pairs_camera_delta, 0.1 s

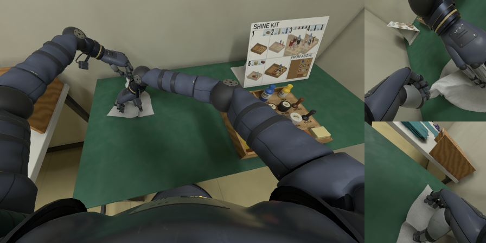R -252 -58 644, -2 48 88, -100 4 -4, 76, tips 14 1 125, 21 91 126, 4 94 125, -13 91 121, -28 93 108. L -284 -232 655, -2 35 94, -99 14 -7, 0, tips 16 -45 122, 22 -57 126, 4 -55 124, -13 -51 122, -28 -53 109. Base. Head -3 57. Camera 526, 0 -54 -84

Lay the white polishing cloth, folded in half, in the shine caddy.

R: position x=+3 y=+0 z=+1 rotation rx=-0.1 ry=-0.2 rz=+0.1 grip=-31 thumb thumb_x=+1 thumb_y=+23 thumb_z=+0 index index_x=+0 index_y=-11 index_z=+0 middle middle_x=+0 middle_y=-8 middle_z=+0 ring ring_x=+0 ring_y=-3 ring_z=+0 little little_x=+0 little_y=-3 little_z=+1 | L: position x=+1 y=-2 z=-2 rotation rx=+0.5 ry=-0.4 rz=+0.3 thumb thumb_x=+2 thumb_y=-14 thumb_z=-6 index index_x=-1 index_y=+13 index_z=-5 middle middle_x=+1 middle_y=+4 middle_z=-2 ring ring_x=+0 ring_y=+0 ring_z=+0 little little_x=+0 little_y=+0 little_z=+0 | head pan=-0.1 tilt=-0.1
